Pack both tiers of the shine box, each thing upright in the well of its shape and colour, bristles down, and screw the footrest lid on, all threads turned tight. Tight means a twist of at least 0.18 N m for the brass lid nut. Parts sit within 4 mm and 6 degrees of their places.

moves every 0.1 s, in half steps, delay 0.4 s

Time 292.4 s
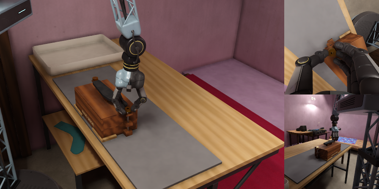C530 R490681540495600500400495507022t500478675i530517677m500523678r470517677e459502528

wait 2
R500502498500548500500t500508498i500498499m500490497r500498499
R500502498500596500500t500509497i500497499m500489496r500497499
R500500498498614500500m500488496
R498500498498616500500m500487496
R496500498500614498500t500508498r500498500
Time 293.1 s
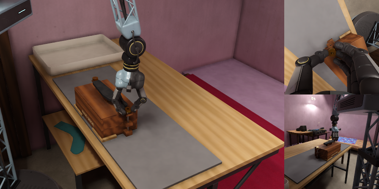C530 R490681540495600500400495507022t500478675i530517677m500523678r470517677e459502529

R496500500500614498500i500499500e498494526
R496500500500614500500
R496500502500612500500
R496500502500612500500t500510497i500499500m500487496
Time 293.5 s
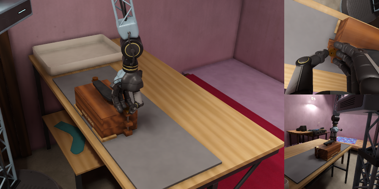C530 R489681539497600503436495577021t500479675i530514676m500524678r470514676e459501532

R498500502500614500500
R498500504500614500500
R498500504500614500500
R500500504500614500500e501502558
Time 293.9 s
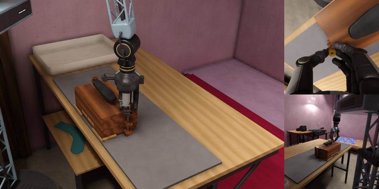C530 R489681539501600504518495598021t500479675i530514676m500523678r470513676e459500537

R500500506498612500500
R502500506498614500500
R502500506500608500500
R502500504500596500500
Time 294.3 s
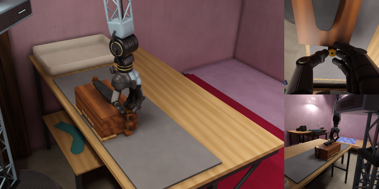C530 R488681539504600503581495558021t500479675i530513676m500523678r470513676e459500544

R502500504498586500500
R504500504498582500500t500508497
R504500502498578500500
R504500502498576500500
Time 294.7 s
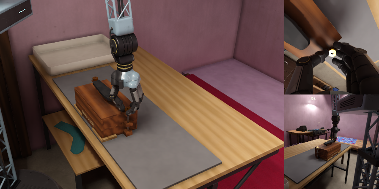C530 R488681540504600498594496467021t500479675i530513676m500523678r470513676e459501561

R504500502498574500500e489526562
R504500502500574500500e491528556
R504500500500576498500
R504500500498576500500
